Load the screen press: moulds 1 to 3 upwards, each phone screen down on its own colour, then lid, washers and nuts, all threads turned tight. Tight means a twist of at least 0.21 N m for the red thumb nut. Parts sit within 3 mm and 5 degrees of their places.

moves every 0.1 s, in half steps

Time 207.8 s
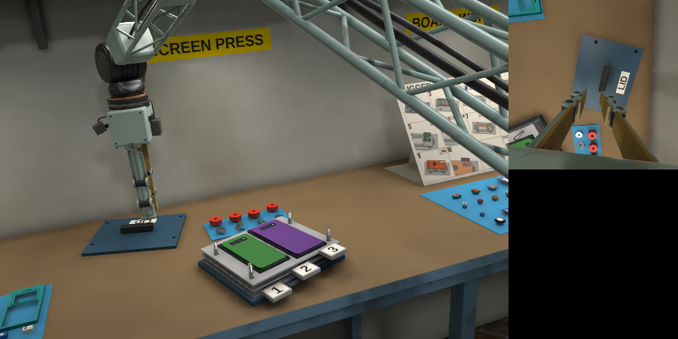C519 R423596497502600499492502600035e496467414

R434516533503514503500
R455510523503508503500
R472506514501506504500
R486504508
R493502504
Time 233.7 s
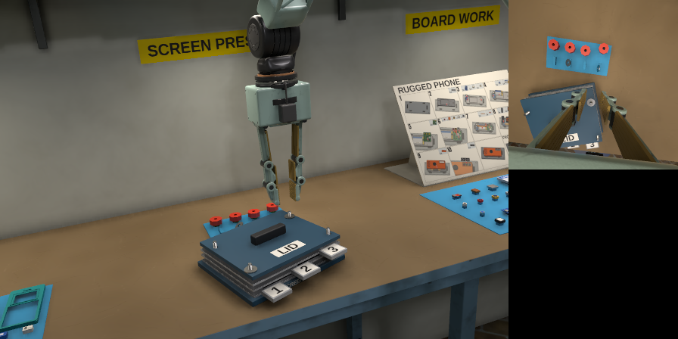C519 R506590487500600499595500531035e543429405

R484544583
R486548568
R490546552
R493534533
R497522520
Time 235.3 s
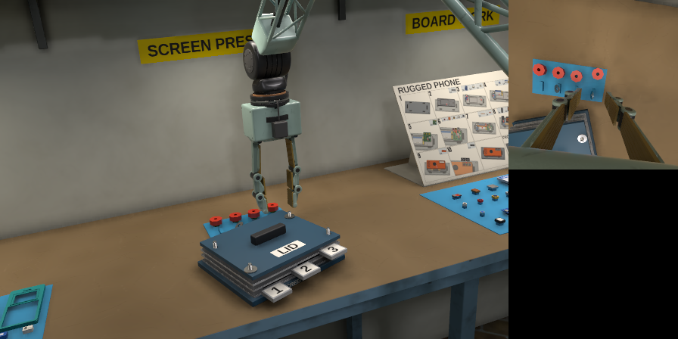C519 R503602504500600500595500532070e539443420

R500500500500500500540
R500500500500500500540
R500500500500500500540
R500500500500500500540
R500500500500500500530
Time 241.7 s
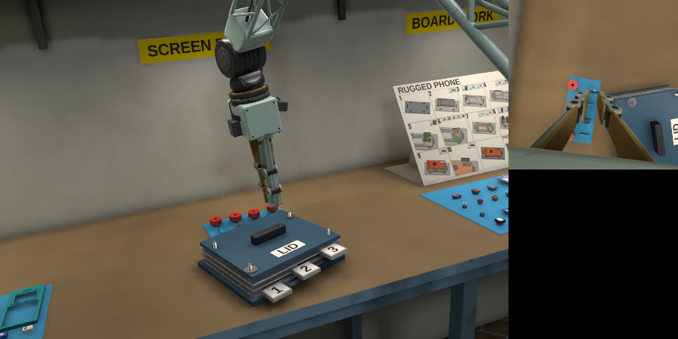C519 R500595501510599504533501406021e534440413

R534458466486502537500
R538468456486500537500
R541478451484500535500
R540484446484500535500
R538492445484500535500
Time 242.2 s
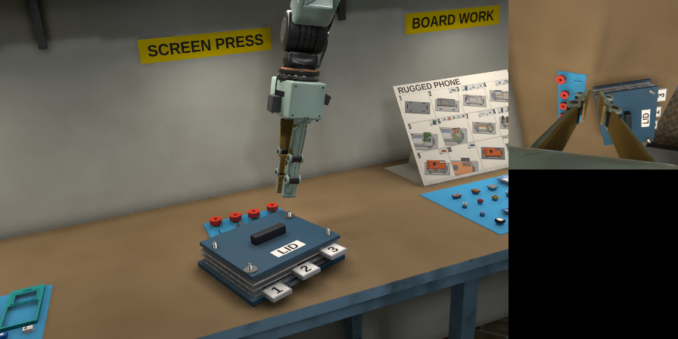C519 R509588490480598494532501405021e554428409

R537498441484500535500
R535502439484500535500
R535508436484500535500
R534510435484498535500
R534510435486498534500
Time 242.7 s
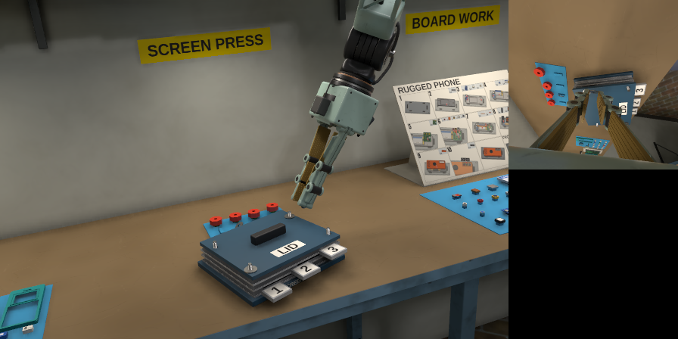C519 R518588474452586485532501405021e570426410

R533510436486498534500
R533510436484500535500
R531510441486498534500
R528508446487498530500
R523506460490498521500
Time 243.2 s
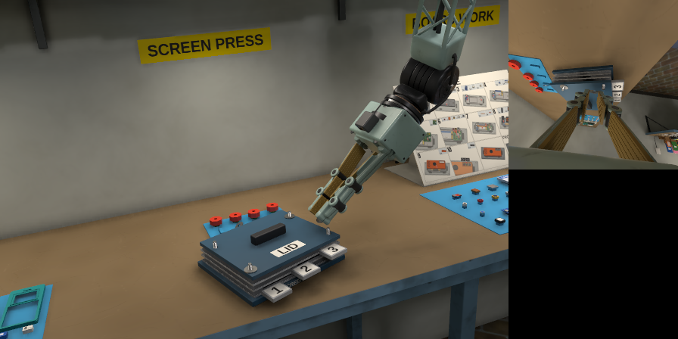C519 R526591459430568478531501405021e585432418

R514504475492498514500
R508504486
R501504493497498503500
hold
R500500500
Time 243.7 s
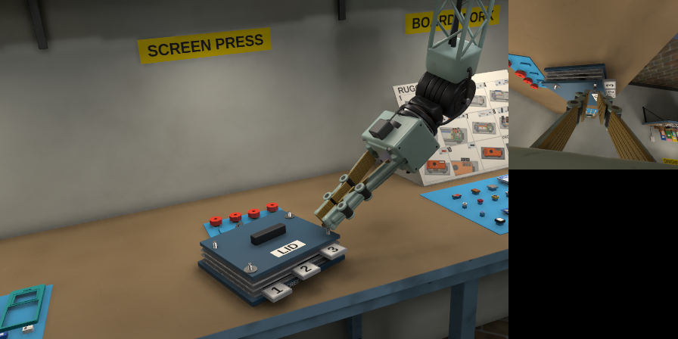C519 R528591455426562475532500405021e589435421

hold
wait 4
R500502500
R501506499
R501510499
R500512500
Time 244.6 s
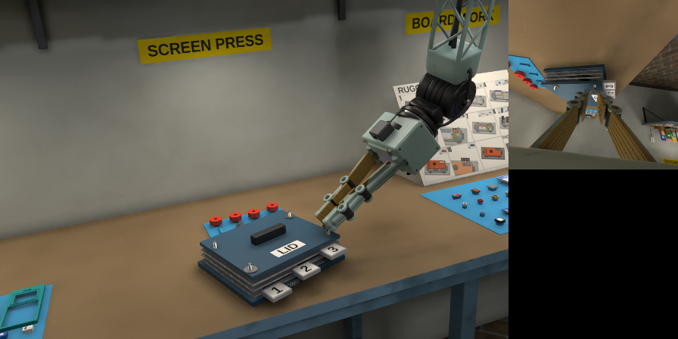C519 R528592455426562475532500405021e589435421

R500512500
R500512500
R500508500
R500506500
hold
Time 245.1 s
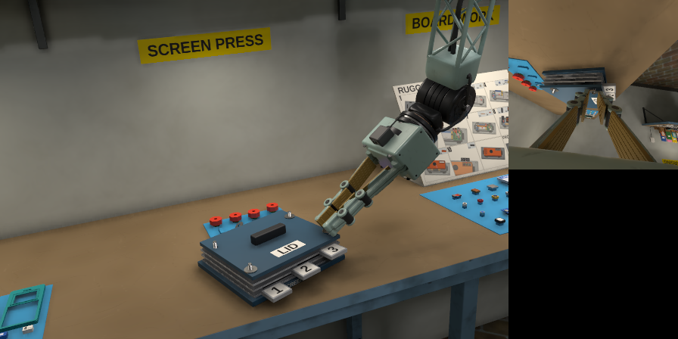C519 R528595455426562475532500405021e589437423

hold
hold
R500500500500500500510
hold
hold
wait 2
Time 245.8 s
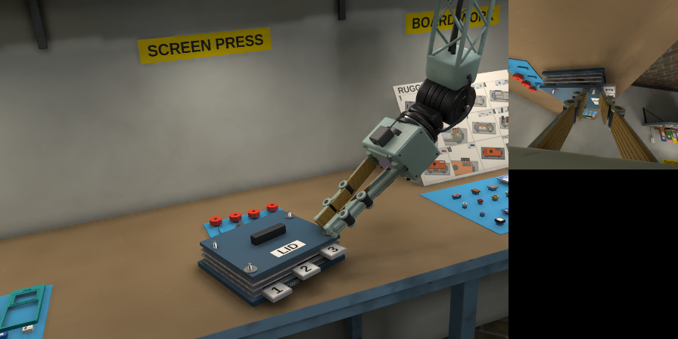C519 R528595455426562475532500405032e589437423

hold
R500486500
R500472500
R494464503501500499500
R487470510503500494500
R467482524506500486500
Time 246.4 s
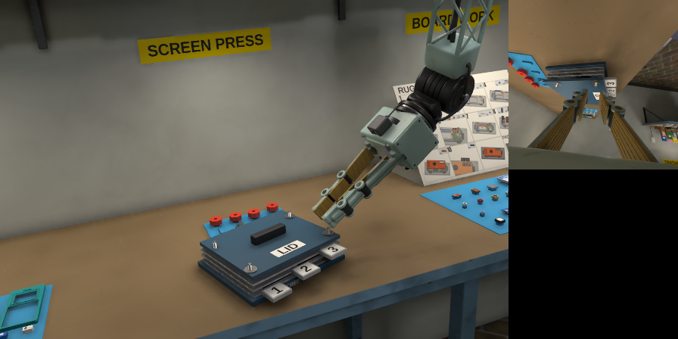C519 R527589455427563475532500405032e588433418

R448496538507500476500
R429504548508500469500
R425506555511500466500
R424506557514500466500
R422506558516502465500
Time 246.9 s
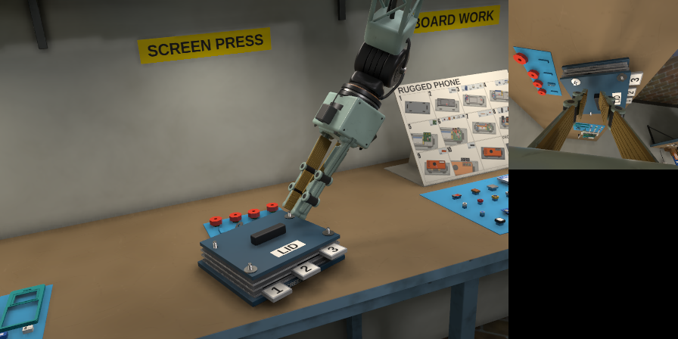C519 R511589468446581479533498406032e569428412

R422506558516502465500
R422510558516502465500
R422514558516502465500
R421516557517502466500
R421526557517502466500
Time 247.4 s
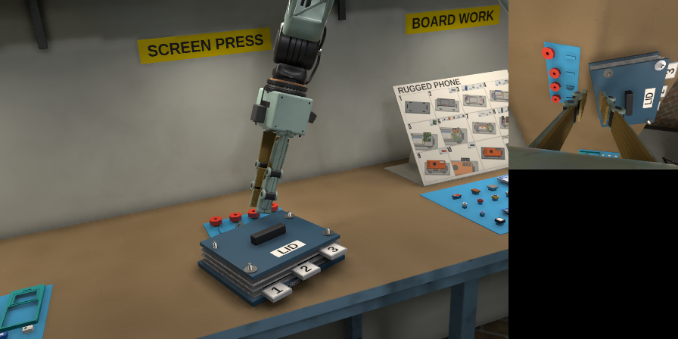C519 R492592482474596489533498405032e546432410

R424534557517502466500
R432542551514502469500
R445542541514500475500
R463534528511500483500
R477522517508500492500
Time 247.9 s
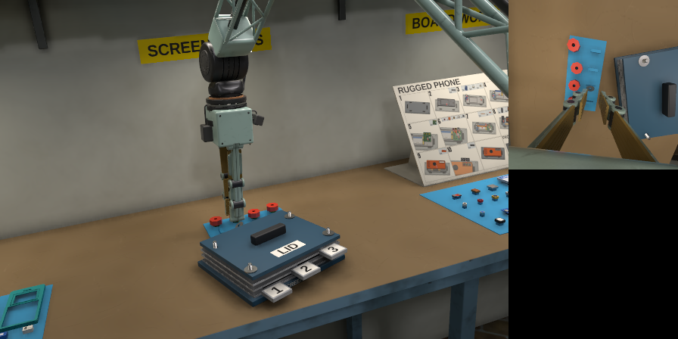C519 R476601494498600498532498405032e525445414

R489512508504500496500
R496506504504500499500
R499502501
hold
hold
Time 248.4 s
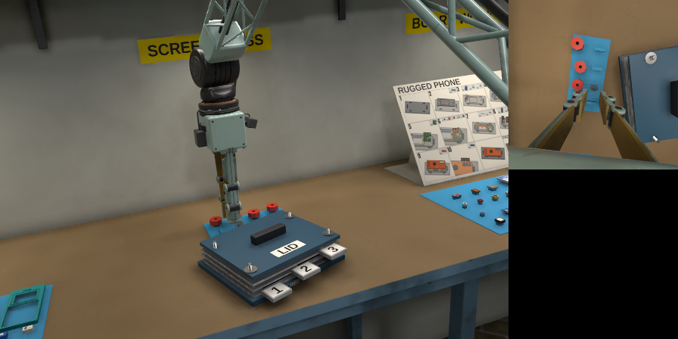C519 R474602495500600500532500405032e523446414

hold
hold
R497510500
R497518500
R497528500
R499528499
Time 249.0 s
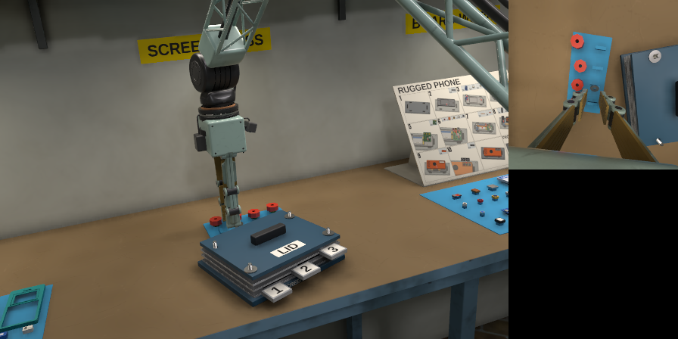C519 R474605495500600500532500405032e522448415

R500524500
R503514500
hold
R503502500
hold
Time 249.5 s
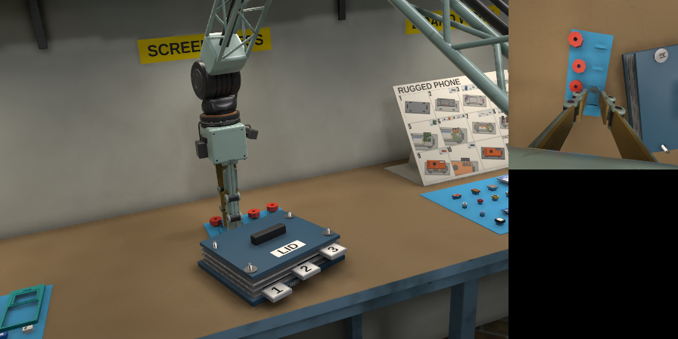C519 R474609495500600500532500405032e521449417

R501500501500500500468
hold
R500500500
hold
hold
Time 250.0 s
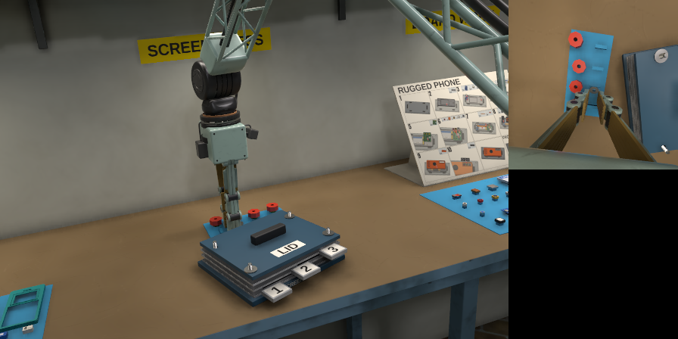C519 R474609495500600500532500405021e521449417

hold
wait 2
R494490497
R490478496
R489464489497498503500
R493458479494494506500
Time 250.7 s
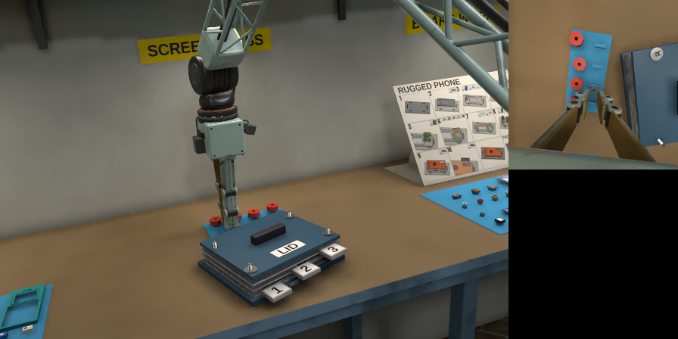C519 R473605494499600500532500405021e522447415

R494456455487488513500
R494456432482482521500
R493460419477478525500
R493464417476478530500
R493472414476478530500
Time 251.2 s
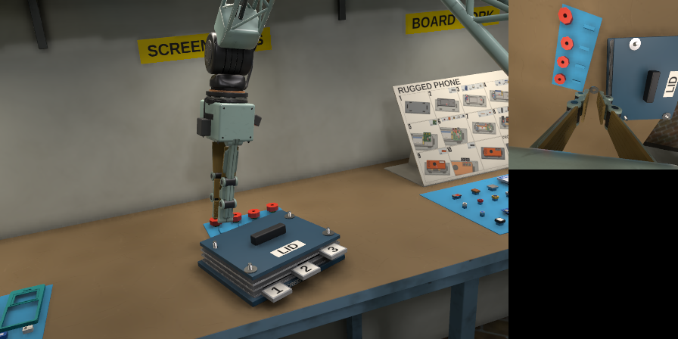C519 R471594477484598487547496412021e530437409

R493476414476476533500
R492482412477476531500
R492486415479478533500
R493492422480480531500
R496498436483484525500
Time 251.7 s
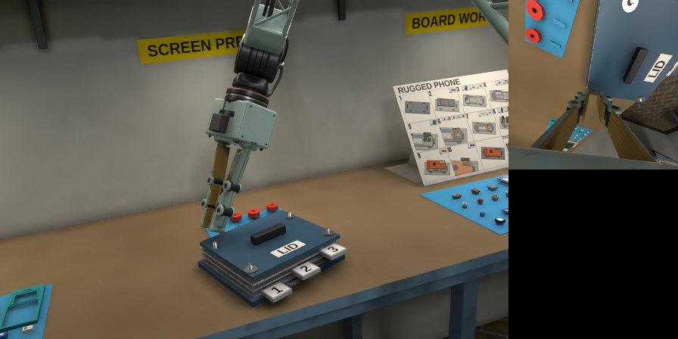C519 R469590456464588468564498423021e537433408

R496502456487488518500
R497506472492492511500
R500506486494496508500
R499504493
R500500497
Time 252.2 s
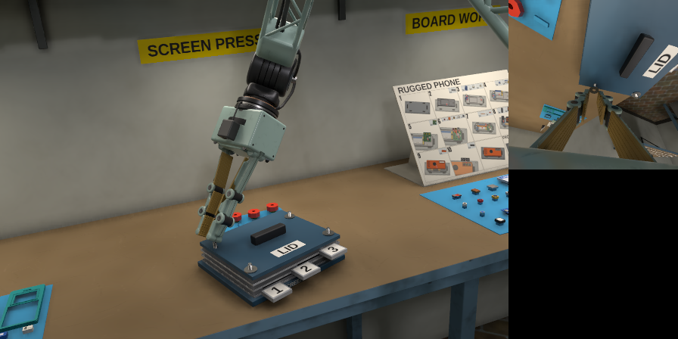C519 R468591449457581460568500427021e538435410

hold
hold
hold
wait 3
R499502499504500493500
R497504497510500487500
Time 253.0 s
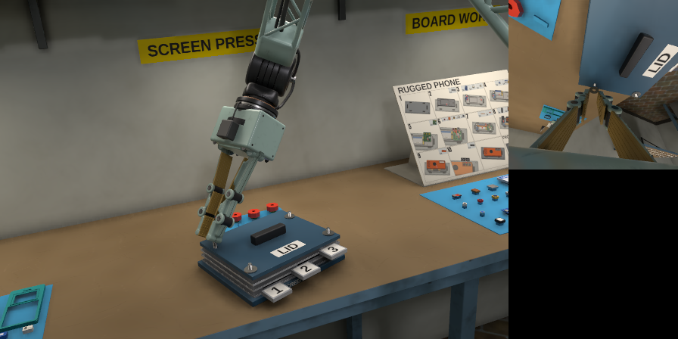C519 R468591448459583461568499427021e538435410

R497506494514500486500
R499506496513500487500
R499508499508500492500
R499510499
R499512499
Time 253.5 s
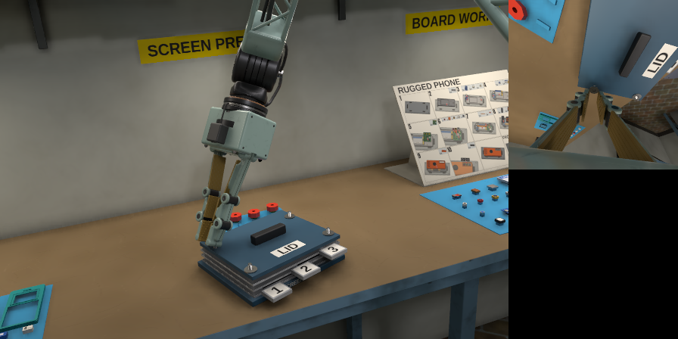C519 R468593448466588467568500427021e535432405

R500512500
R500508500
R500506500
hold
hold
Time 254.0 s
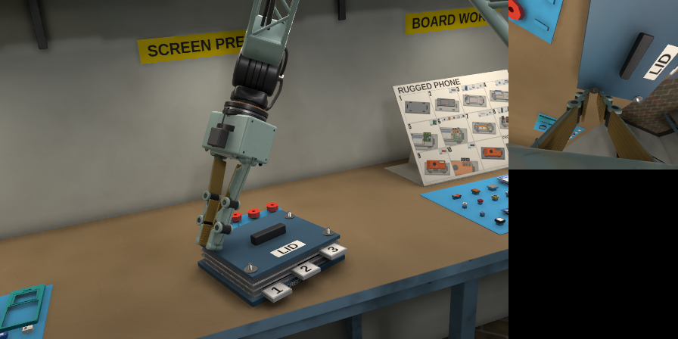C519 R468595448465588467568500427021e534433406

hold
R500500500500500500511
hold
hold
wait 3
R500488503503498500500
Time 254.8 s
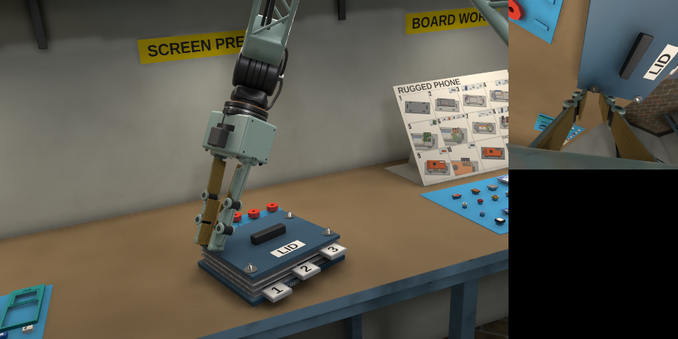C519 R468595448465588467568500427032e534433406

R499476507504492501509
R499472521511478503500
R497482537520460506500
R494492554530440510500
R494502565535428510500
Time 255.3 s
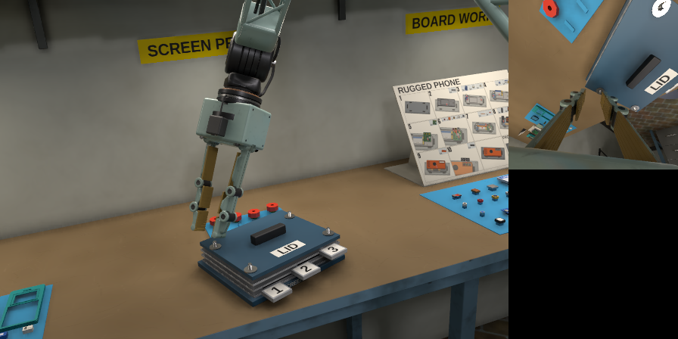C519 R467590455470591471585512449041e534432404

R494510574535422510500
R494512574535420507500
R494514574535420507500
R493510572534418506500
R493512572531418503500
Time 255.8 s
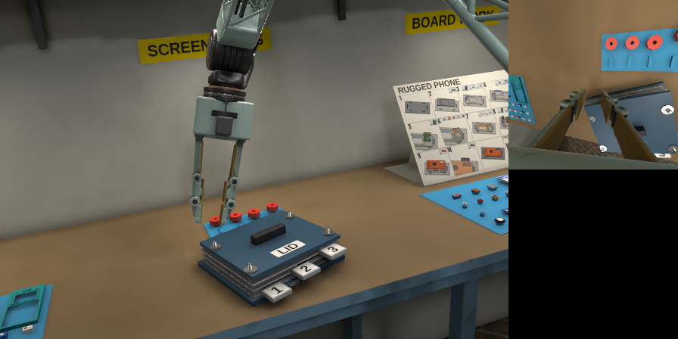C519 R466592473481596480594524523041e528438409

R493512572531416500500
R493512572530416499500
R494512574525416497500
R493514572523416494500
R494514568521420493500
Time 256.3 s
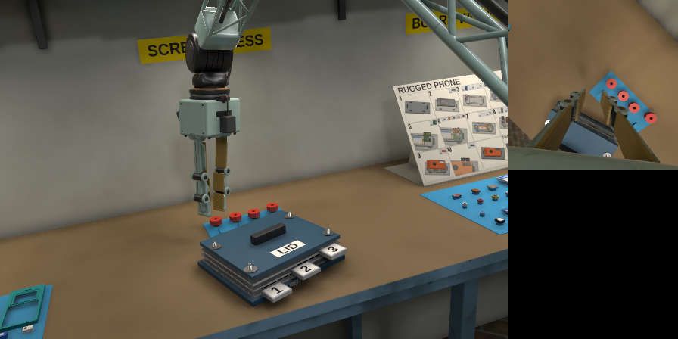C519 R464595492493599491551512585041e522447415

R494510559518430493500
R497508548514442494500
R497506534510460496500
R499504521508476497500
R499502510507488499500
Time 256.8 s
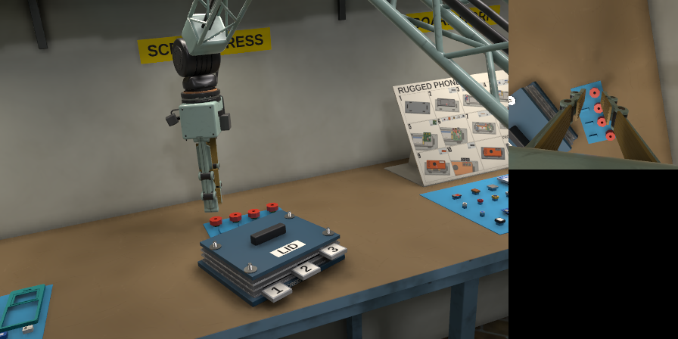C519 R463597503500600498508502600041e518453418

R500500503
hold
R500502500500500500500
R500500500
hold
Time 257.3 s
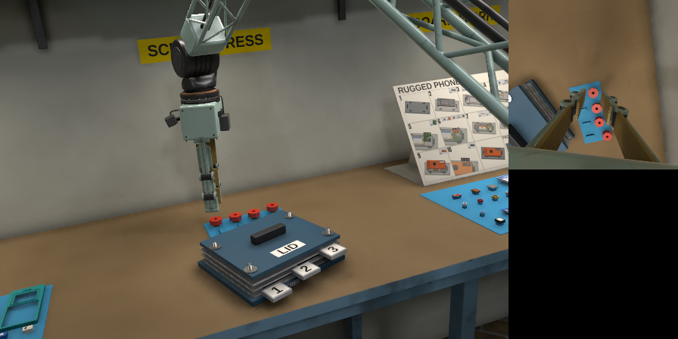C519 R463597504500600500505500600041e518453417

hold
R500514500
R500528500
R500542500
R500544500
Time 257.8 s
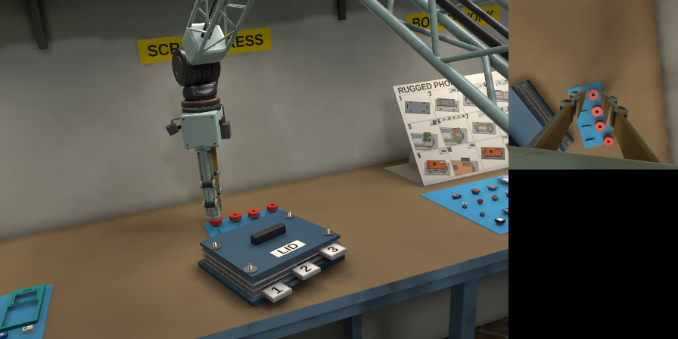C519 R463603504500600500505500600041e517455419

R500536500
R500526500
hold
hold
R500500500
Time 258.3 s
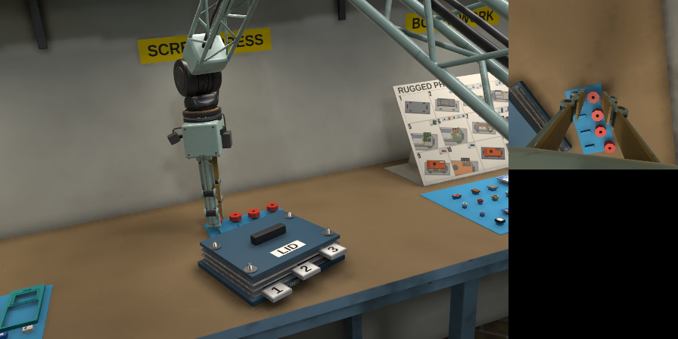C519 R463607504500600500505500600041e516458421

R500500500500500500460
hold
hold
hold
hold
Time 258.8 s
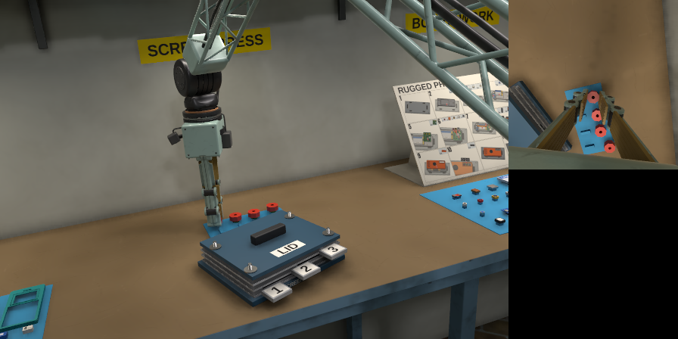C519 R463607504500600500505500600028e516458421

hold
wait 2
R501488499500498500500
R503476492500492500500
R510468470500478500500
R516468448500460500500
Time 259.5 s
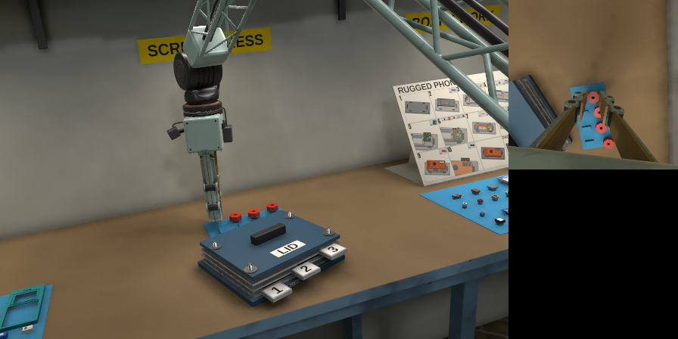C519 R465603500500600500495500600028e517454418

R521462425500442500500
R527454408499430499500
R530454400497422497500
R530456397497420497500
R531464395496418496500
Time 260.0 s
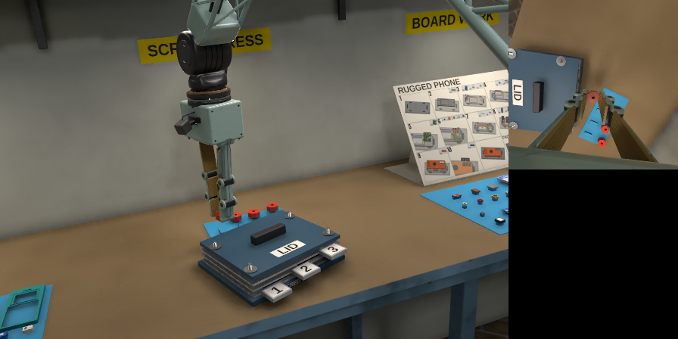C519 R472592476499600502435498576028e523434401

R533474391496416496500
R533482391494414497500
R531486390494414497500
R534490390494414497500
R534496390496414496500
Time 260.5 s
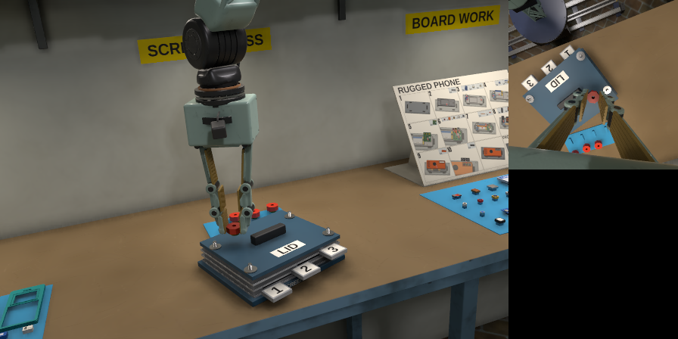C519 R480588448499600502400499509028e530419383

R530496397497418497500
R527498405496426499500
R523500421494438497500
R520502438494452497500
R511504460494468497500
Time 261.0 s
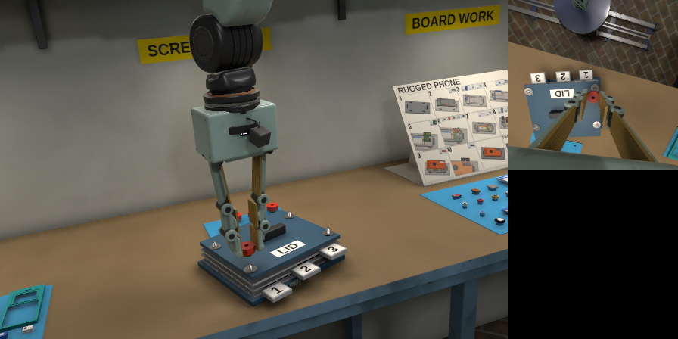C519 R486588427500600501411500454028e534411370

R507508476496480499500
R501508490
R501506496500496500500
hold
hold
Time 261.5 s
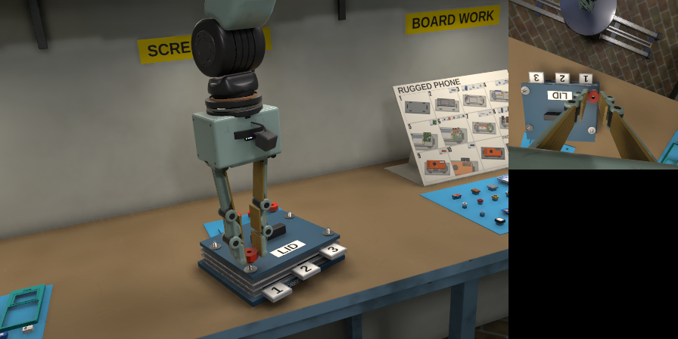C519 R487589425500600500414500448028e534411370

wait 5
R499504499500504500500
R499506499500508500500
R499510499
R501510499
R500512500500502500500
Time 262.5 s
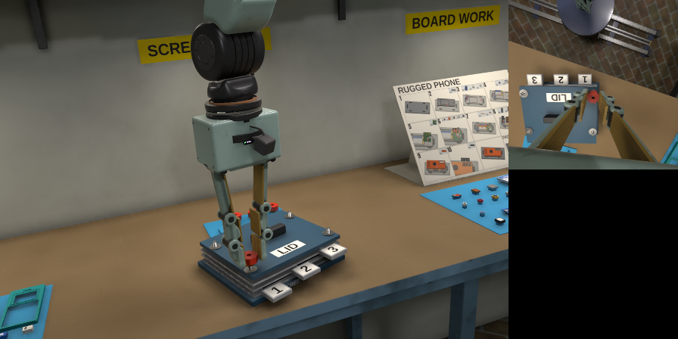C519 R487591425500600500413500451028e533412371

R500508500
R500506500
hold
hold
R500500500500534500508
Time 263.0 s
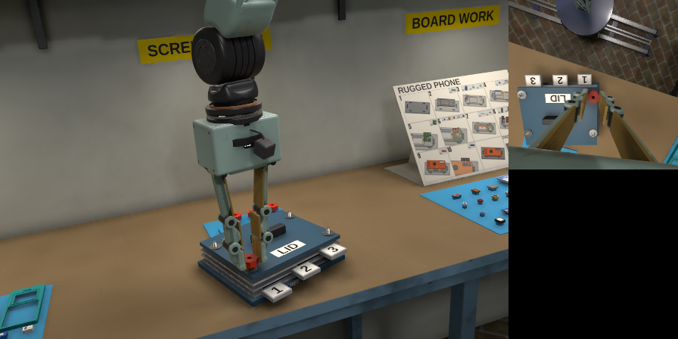C519 R487592425500600500412500452028e532412372

R500502500500568500500
R500502500500586500500
R500502500500586500500
R500502500500588500500
R500502500500588500500
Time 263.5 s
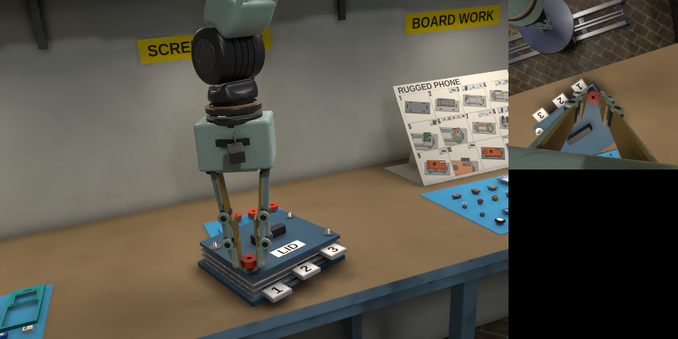C519 R487592425500600500402500520029e532413372

R499502501500588500500
R500502503500586500500
R500502503500586500500
R501502501500588500500
R501502501500588500500
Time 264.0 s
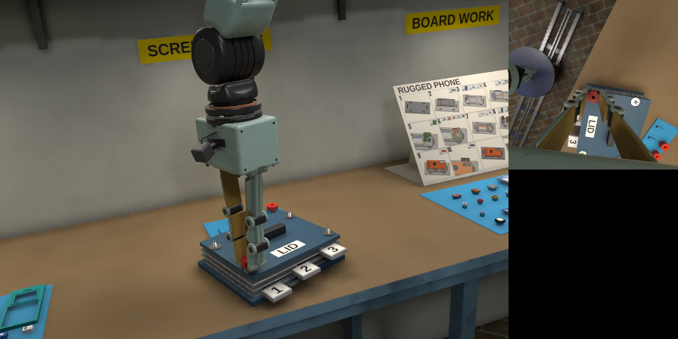C519 R486592425500600500445500583029e532413372

R501502501500588500500
R501502501500586500500
R501502501500586500500
R501502501500586500500
R501502501500588500500
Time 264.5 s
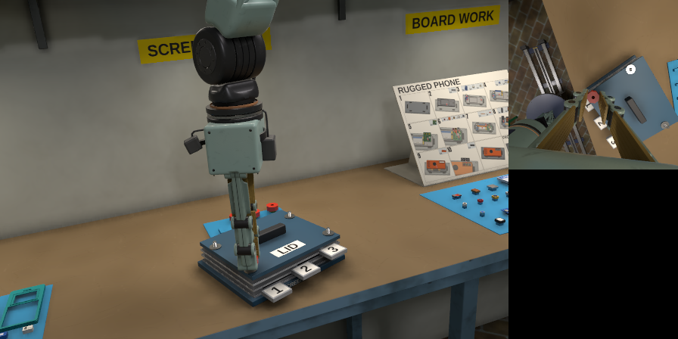C519 R486592425499600500519500598029e532413372

R503500503501588499500
R503500503499588499500
R503500500500586500500
R503502500500586500500
R503500500501586499500
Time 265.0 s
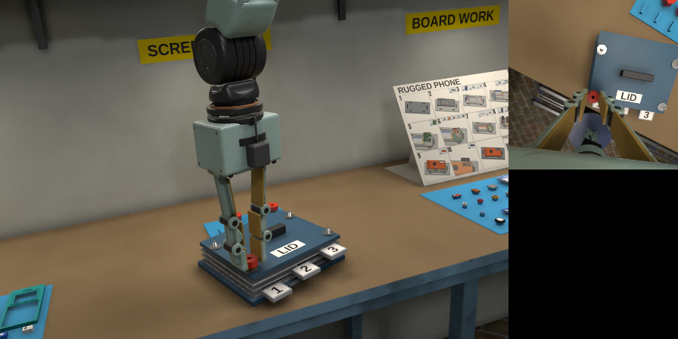C519 R487592425499600500583500556029e532413372

R503500500499588499500
R503500500499588499500
R503502500500588500500
R503502500499586499500
R503502500500586500500
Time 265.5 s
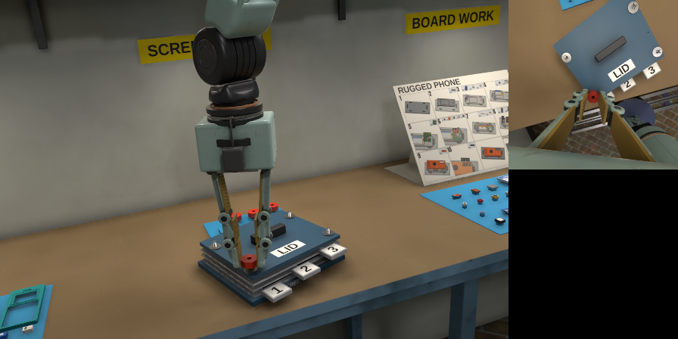C519 R487592425500600500598500482029e532413372

R504502499500588500500
R504500499500588500500
R501500499499588499500
R501500499499588499500
R501500499499586499500
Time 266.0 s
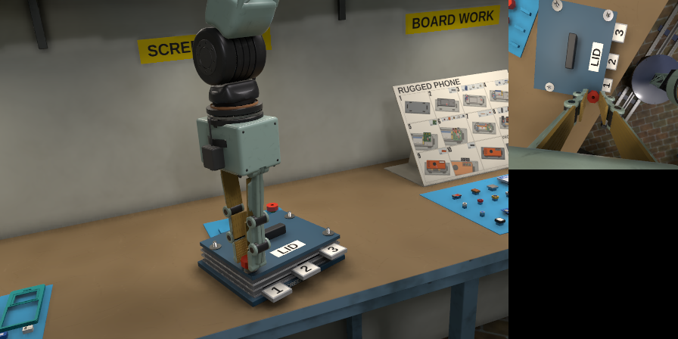C519 R487593425500600500556500417029e532413372

R501500499500586500500
R501500499500586500500
R501500499500588500500
R501500499499588501500
R501500499500586500500
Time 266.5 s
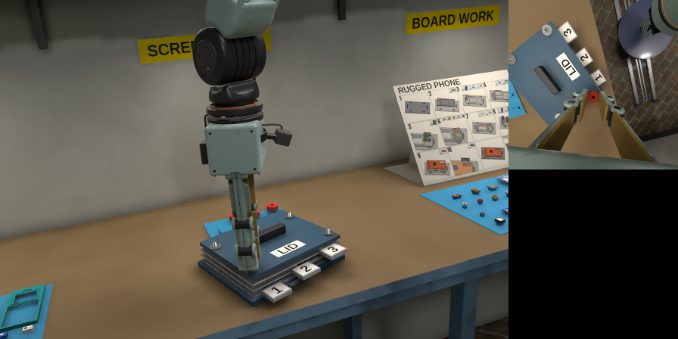C519 R487593425499600500482500402029e532412372

R501500499499586499500
R501500499499568499500
R501500499500536500500
hold
hold
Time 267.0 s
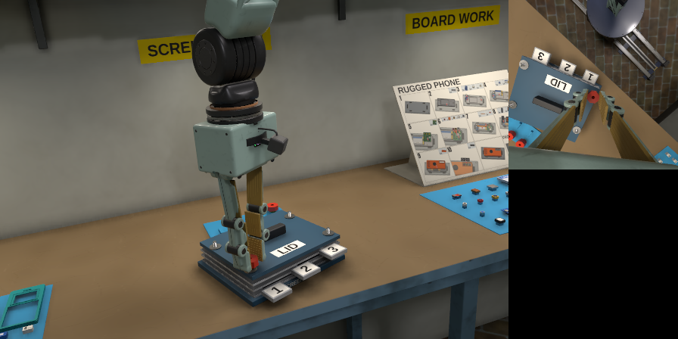C519 R487593425500600501439500421029e532412371

hold
R500500500499498499510
R500500500499498499508
hold
hold
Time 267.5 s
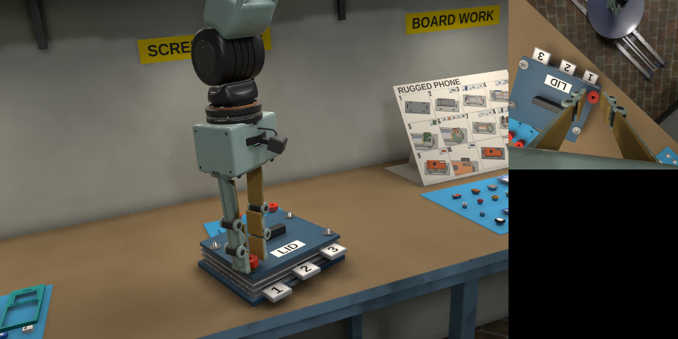C519 R487593425500600500440500420037e532413372

R500500500500482500500
R500500500500450500500
R500500500500426500500
R500500503500416500500
R501500501500416500500
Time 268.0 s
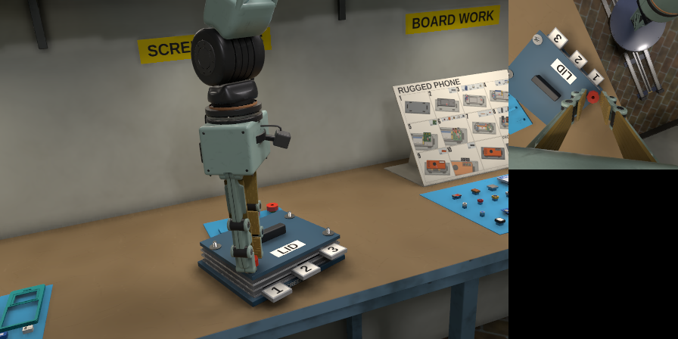C519 R487593425500600500481500402037e532413372

R500500500499416501500
R500500500499416501500
R500500500500416500500
R500500500500416500500
R499500499500416500500
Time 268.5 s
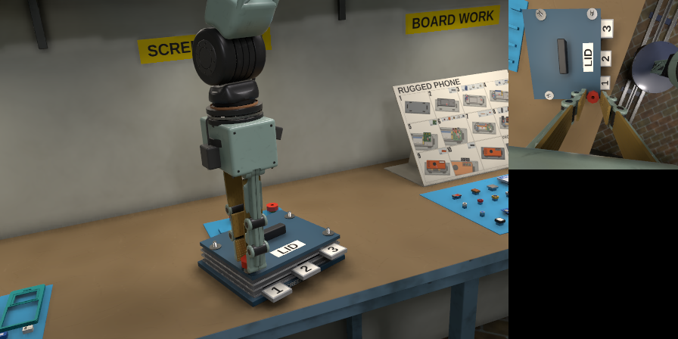C519 R487593425500600500554500416037e532413372

R500500500500416500500
R500500500500416500500
R500500500500416500500
R500500500500416500500
R500500500500416500500
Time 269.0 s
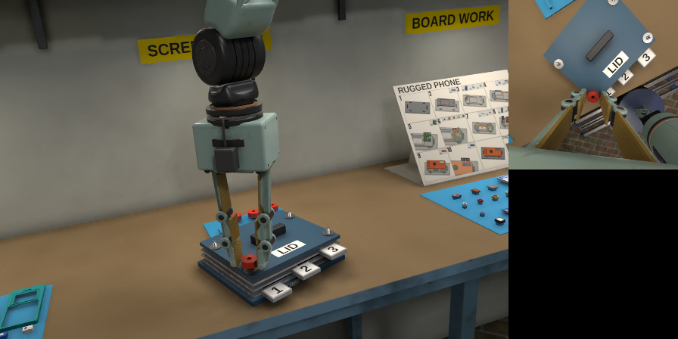C519 R487593425500600500597500475037e532413372

R500500500500416500500
R500502500500418500500
R500500500500418500500
R500500500500416500500
R500500500500416500500
